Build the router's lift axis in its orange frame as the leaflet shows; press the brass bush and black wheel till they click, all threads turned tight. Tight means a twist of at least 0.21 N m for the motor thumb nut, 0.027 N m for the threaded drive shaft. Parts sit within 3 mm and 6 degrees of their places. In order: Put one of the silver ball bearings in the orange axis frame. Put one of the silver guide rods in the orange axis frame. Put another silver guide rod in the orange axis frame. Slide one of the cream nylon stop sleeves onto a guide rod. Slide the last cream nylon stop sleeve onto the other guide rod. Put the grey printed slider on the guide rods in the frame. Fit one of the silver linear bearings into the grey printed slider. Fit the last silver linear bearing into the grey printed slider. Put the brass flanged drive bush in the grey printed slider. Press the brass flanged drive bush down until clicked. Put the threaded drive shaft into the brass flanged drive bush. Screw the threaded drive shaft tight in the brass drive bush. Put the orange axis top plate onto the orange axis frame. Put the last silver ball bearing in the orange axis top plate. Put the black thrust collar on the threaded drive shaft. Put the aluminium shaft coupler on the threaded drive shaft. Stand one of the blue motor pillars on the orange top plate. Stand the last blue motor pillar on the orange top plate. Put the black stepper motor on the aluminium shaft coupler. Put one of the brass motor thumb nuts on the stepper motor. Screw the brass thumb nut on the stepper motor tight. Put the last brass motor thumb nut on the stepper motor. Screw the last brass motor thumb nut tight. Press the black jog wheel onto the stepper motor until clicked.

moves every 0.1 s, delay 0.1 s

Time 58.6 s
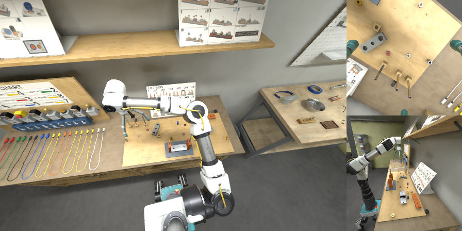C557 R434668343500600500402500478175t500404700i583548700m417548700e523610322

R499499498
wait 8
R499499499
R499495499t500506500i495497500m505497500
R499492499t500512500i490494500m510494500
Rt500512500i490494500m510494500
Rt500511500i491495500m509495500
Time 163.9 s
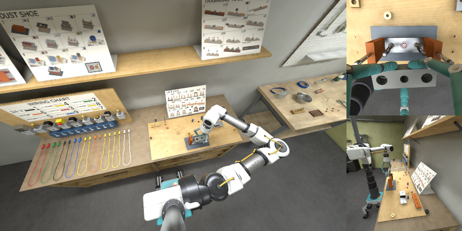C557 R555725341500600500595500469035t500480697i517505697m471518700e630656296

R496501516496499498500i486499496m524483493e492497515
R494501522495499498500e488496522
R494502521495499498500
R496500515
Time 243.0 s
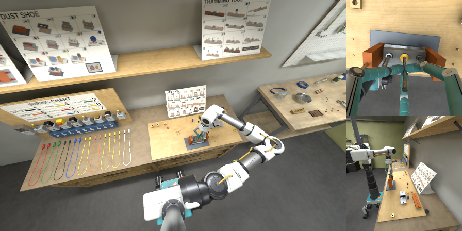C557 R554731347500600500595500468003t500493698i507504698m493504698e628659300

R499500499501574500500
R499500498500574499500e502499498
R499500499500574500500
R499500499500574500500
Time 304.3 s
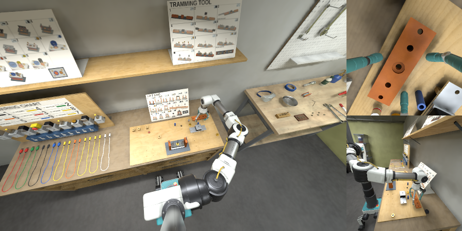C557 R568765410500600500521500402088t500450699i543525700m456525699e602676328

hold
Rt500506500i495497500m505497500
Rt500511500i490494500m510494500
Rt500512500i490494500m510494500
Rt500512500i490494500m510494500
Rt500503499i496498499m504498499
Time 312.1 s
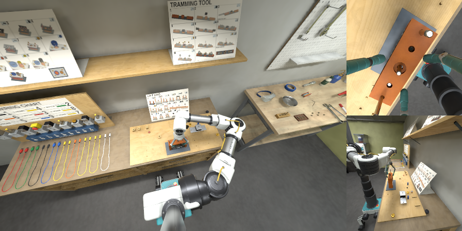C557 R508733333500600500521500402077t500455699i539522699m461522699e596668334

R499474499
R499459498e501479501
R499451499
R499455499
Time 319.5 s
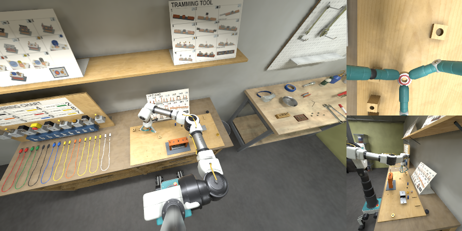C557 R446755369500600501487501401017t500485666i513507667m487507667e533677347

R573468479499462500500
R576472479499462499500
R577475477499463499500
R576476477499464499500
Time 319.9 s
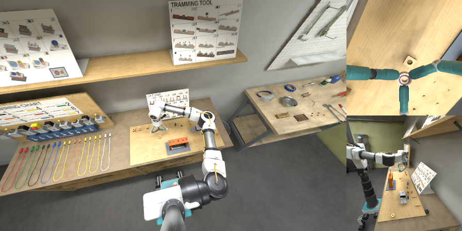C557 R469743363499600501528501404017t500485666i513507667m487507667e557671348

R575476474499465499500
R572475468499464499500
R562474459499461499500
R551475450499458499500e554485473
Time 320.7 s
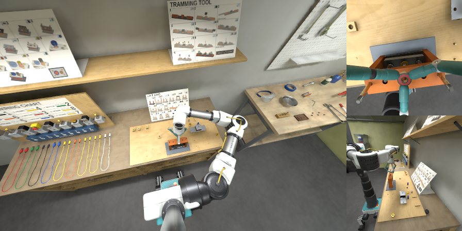C557 R508728339499600501591501459017t500485666i513507667m487507667e596661335

R501507488
hold
R499501497m506499498
hold
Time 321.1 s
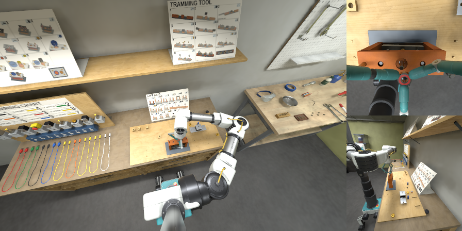C557 R509729333500600500595500469017t500485666i513507667m487507667e597662334

hold
hold
R496500502
R494502505
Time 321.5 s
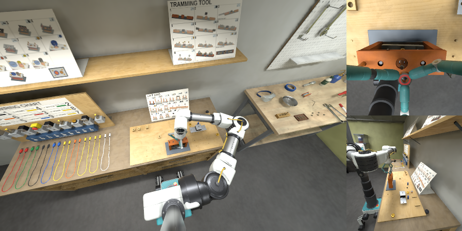C557 R509729333500600500595500469017t500485666i513507667m487508667e597663334

R494503506
R495503505
R497503502
R498505500
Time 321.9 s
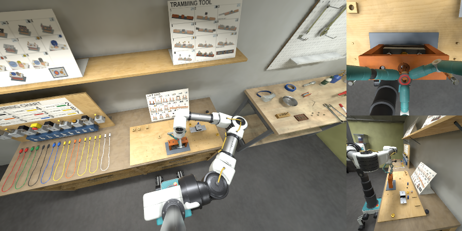C557 R508731335500600500595500469017t500485666i513507667m487508667e596663335

R499506499
R499507499t500502499i494498497m505497497
R499505499
hold
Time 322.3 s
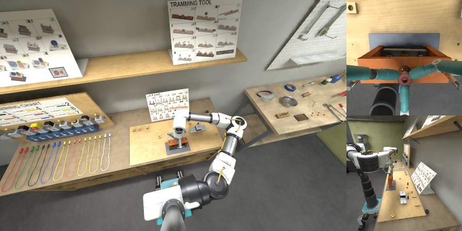C557 R508733335500600500595500469017t500485666i513507667m487508667e596664335

hold
hold
R499504498
R499508498
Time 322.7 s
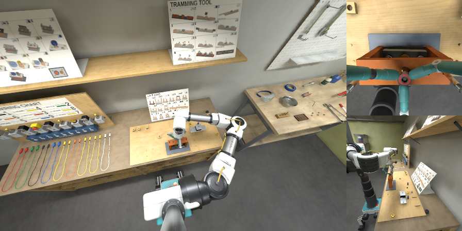C557 R508734335500600500595500469017t500485666i513508667m487508667e596665335

R499511498
R499511498
hold
hold
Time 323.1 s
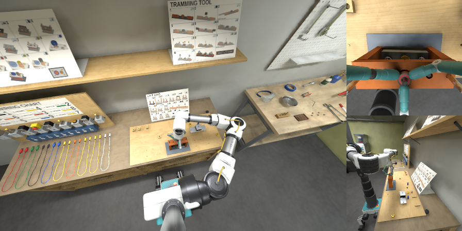C557 R508737335500600500595500469017t500485666i513508667m487508667e596666335

R499500499
hold
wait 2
Ri496498498m504499498
Rt500501500i498499500m501500500
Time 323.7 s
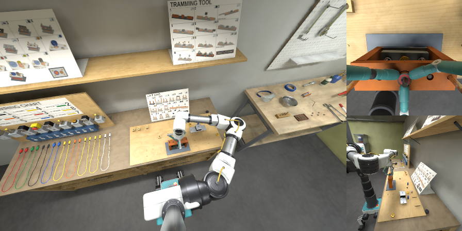C557 R508738335500600500595500469017t500485666i513508667m487508667e596667334

Rt500499500i501500500m499500500
Rt500498500i501501500m499500500
Rt500498500i502501500m499501500
Rt500498500i502501500m498501500
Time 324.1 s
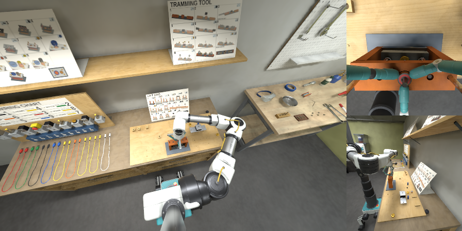C557 R508738335500600500595500469020t500484666i514508667m486508667e596667334

Rt500498500i502501500m497502500
Ri502501500
R499497499t500498501
R500488499
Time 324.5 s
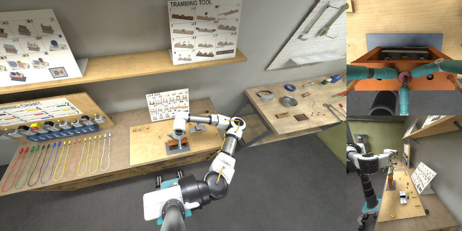C557 R508738335500600500595500469025t500481666i516510668m483510667e596667334

R500477501
R502466510500502500500
R504462522500506500500
R507480539500514500500e506489496
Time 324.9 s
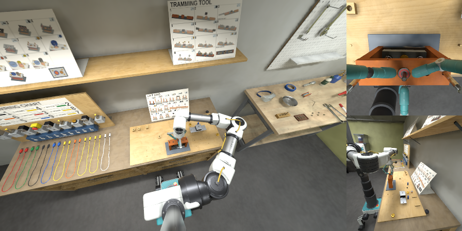C557 R508732336500600500595500468027t500480667i517510668m483510667e596664335

R510506552500521500500e507499495
R511529558500524499500
R512543559500524499500
R512548558501522500500
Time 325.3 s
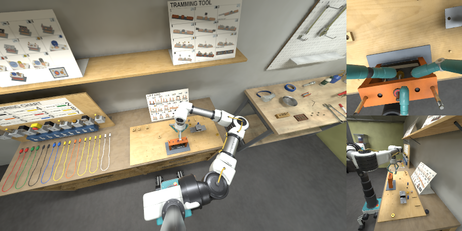C557 R511731352500600500587500450027t500480667i517510668m483510667e597663334

R512550557501522500500
R512549556502521500500
R511548554502521500500
R510543549502518500500
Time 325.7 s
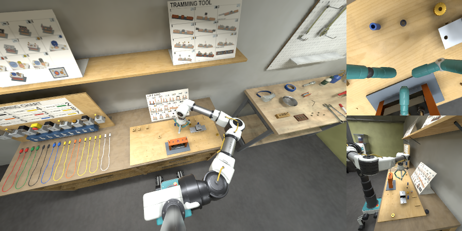C557 R515748371500600499571499429027t500480667i517510668m483510667e595670335

R508537541501516500500
R506527531501512500500
R503518521501508500500
R501509511
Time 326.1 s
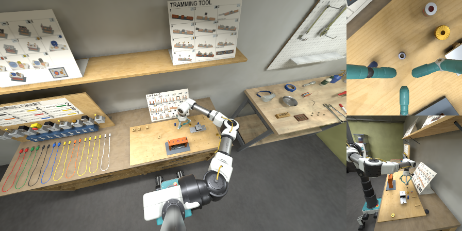C557 R518761386500600499556499417027t500480667i517510668m483510667e590675336

hold
hold
hold
hold
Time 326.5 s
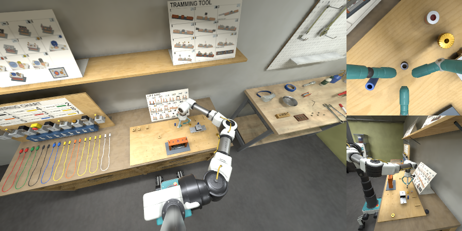C557 R518764390500600500553500415027t500480667i517510668m483510667e589677337

hold
R500498499
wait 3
R500508499
R500517500
R500526499
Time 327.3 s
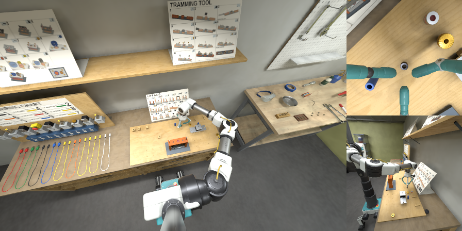C557 R519764390500600500553500415027t500480667i517510668m483510667e589677337

R500529499501501500500
R500526499
R499520499
R499512499
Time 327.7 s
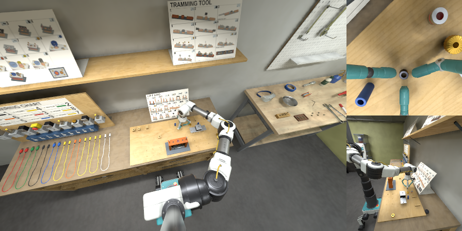C557 R519773390500600500552500415027t500480667i517510668m483510667e588681336

hold
hold
R500500498t500499501i501500500
hold
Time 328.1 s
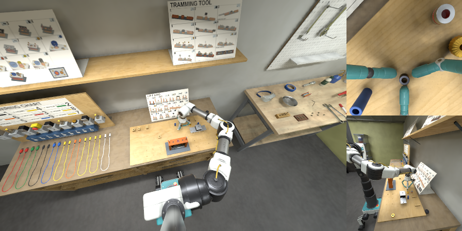C557 R519776390500600501552501415027t500480667i517510667m483510667e587682336

hold
Rt500504501i496498500m504498500
hold
Rt500504500i496498500m504498500
Rt500505500i496498500m504497500
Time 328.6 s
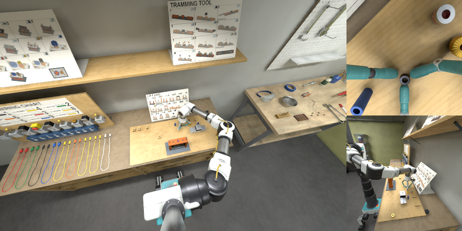C557 R519776390500600501552501415020t500483667i514508667m486508667e587682336

Rt500505500i496498500m504497500
Rt500504500i496498500m504498500
Rt500500501i499500500m501500500
Rt500502499i497498498m503498498
Rt500505497i495497496m505497496
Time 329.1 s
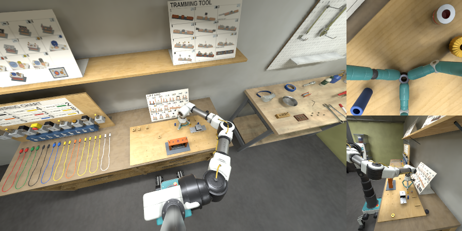C557 R519776390500600501552501415013t500486667i511506668m490506668e587682336

hold
Ri495497497
Rm505497498
R500494498t500504499
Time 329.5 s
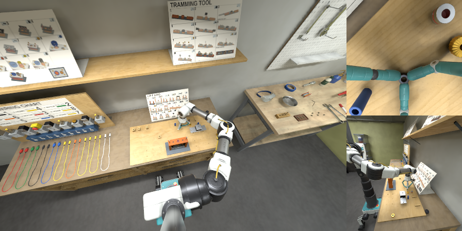C557 R519777390500600501552501415011t500487666i510506667m490506666e587682336

R499484499
R499468499e505484502
R498452497
R498443492
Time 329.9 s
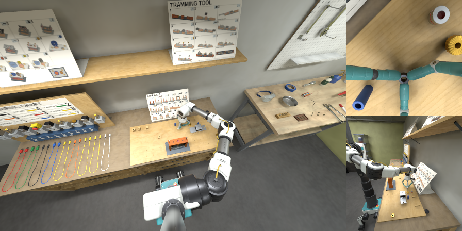C557 R519772390500600500552500415011t500487667i510506667m490506667e588680336

R497438486
R495440476499496499500
R492442465499489499500
R490448453499481499500
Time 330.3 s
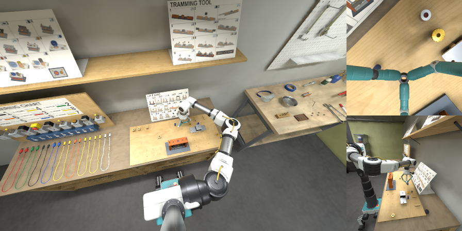C557 R518753386500600501553501415011t500487667i510506667m490506667e592671336

R488456442499476500500
R487464433499474500500
R486470429499474500500
R486474427499474500500e508489495
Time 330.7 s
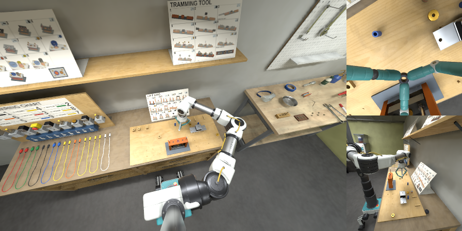C557 R515738369500600501572501431011t500487667i510506667m490506667e597666334

R486476428499475499500
R487479432499477499500
R488483440499479500500
R491491454499484500500
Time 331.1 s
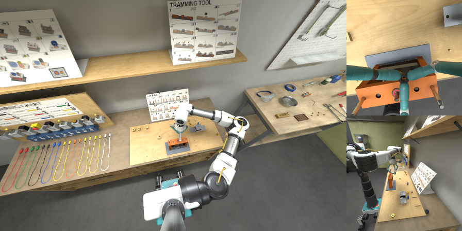C557 R511730345500600501589500454011t500487667i510506667m490506667e598662334

R494501470499490500500
R496507484
R498506493499498500500
hold
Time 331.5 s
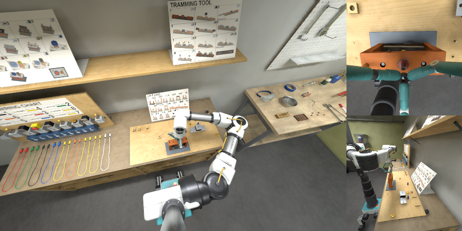C557 R509729333500600501595500468011t500487667i510506667m490506667e596662335

hold
hold
hold
R498501502501500500500t500505497i496496498
R498502505503500500500
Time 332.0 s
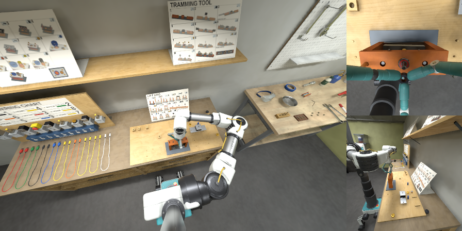C557 R508730333500600500595500469011t500487667i510506667m490506667e596663335

R498503506503500501500
R498502505503500501500
R499503502t500504498m504496497
R499505500
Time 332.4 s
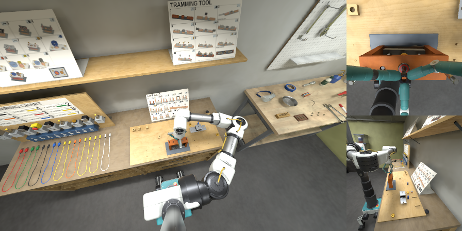C557 R508731335499600503595502469011t500488666i511506667m491506667e597663334

R499507499
R499507499
R499505499
hold
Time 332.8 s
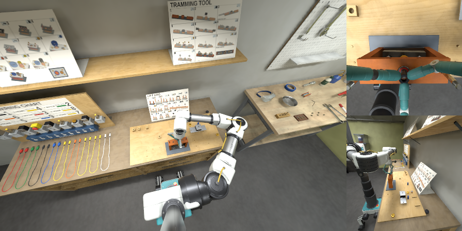C557 R508733335499600504595502469011t500488666i511506667m490506667e597664334

hold
hold
R499503499
R499507499
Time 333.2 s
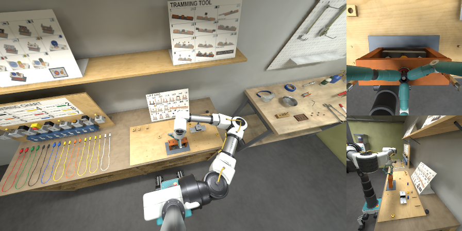C557 R508734336499600504595502469011t500488666i511506667m490506667e597665334

R499509498
R499509498
hold
hold
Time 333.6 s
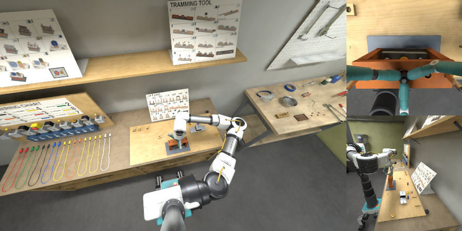C557 R508737335499600504595502469011t500488666i511506667m490506667e597666334

Ri494497497m504496498
hold
hold
Rt500502499i498498499m502498499
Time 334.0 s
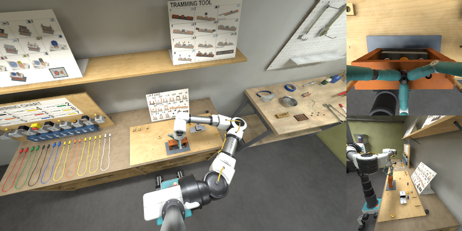C557 R508737335499600504595502469011t500488666i510506667m490505667e597666334

Rt500501500i501500500m501500500
Rt500499500m500501500
Rt500498500i502500500m499501500
Rt500498499i502501499m498501499
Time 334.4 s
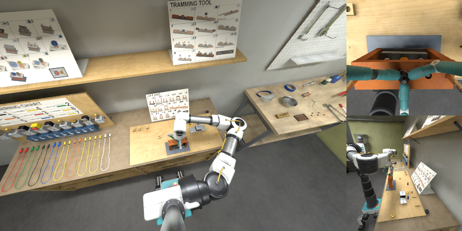C557 R508737335499600504595502469013t500486667i512507668m489506668e597666334

Rt500497499i503501499m497501499
Rt500497500i503502500m496502500
Rt500498501
R499494499
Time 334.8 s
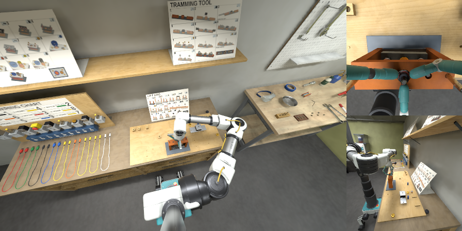C557 R508737335499600504595502469021t500483666i515508667m486508667e597666334

R499485499t500499501
R499471499
R499457499e502479500
R499449499e501475500
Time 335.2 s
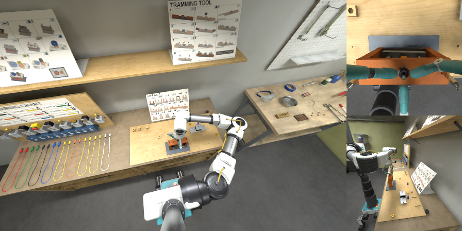C557 R508732335499600504595502468023t500482667i515509667m485509667e597665334

R499449499498500499500e500475501
R499457499497500499500
R499469499497500499500
R499479499498500499500
